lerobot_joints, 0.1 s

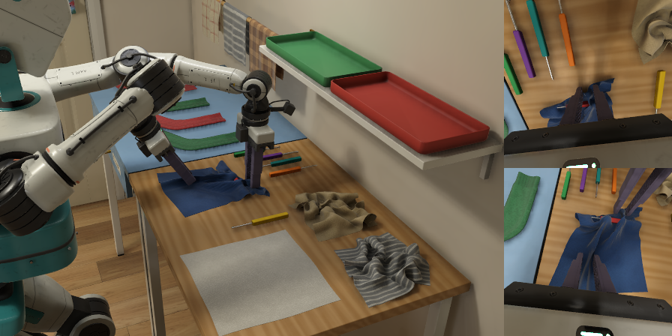R joints 119 -10 -113 100 -96 69 112, 440 92 801, 52 -2 -85, -2 -100 1, 24. L joints 103 -9 -122 33 -54 86 37, 589 13 799, -3 2 -100, 0 -100 -2, 24. Torso joints 198. Base. Camera 96 -1138 1554, 34 80 -50, 92 -39 0
{"right_j1.pos": 119.0, "right_j2.pos": -10.2, "right_j3.pos": -112.9, "right_j4.pos": 99.6, "right_j5.pos": -95.9, "right_j6.pos": 69.4, "right_j7.pos": 112.0, "right_grip.pos": 19, "left_j1.pos": 103.1, "left_j2.pos": -9.4, "left_j3.pos": -122.0, "left_j4.pos": 33.3, "left_j5.pos": -54.3, "left_j6.pos": 85.6, "left_j7.pos": 36.8, "left_grip.pos": 19, "t1.pos": 197.7, "forward.pos": 0.0, "left.pos": 0.0, "turn_left.pos": 0.0}

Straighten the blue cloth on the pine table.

{"right_j1.pos": 120.5, "right_j2.pos": -8.8, "right_j3.pos": -111.4, "right_j4.pos": 100.2, "right_j5.pos": -94.4, "right_j6.pos": 70.5, "right_j7.pos": 110.6, "right_grip.pos": 19, "left_j1.pos": 104.2, "left_j2.pos": -9.1, "left_j3.pos": -121.6, "left_j4.pos": 33.7, "left_j5.pos": -54.0, "left_j6.pos": 86.5, "left_j7.pos": 36.8, "left_grip.pos": 19, "t1.pos": 197.8, "forward.pos": -0.1, "left.pos": 0.0, "turn_left.pos": 0.0}
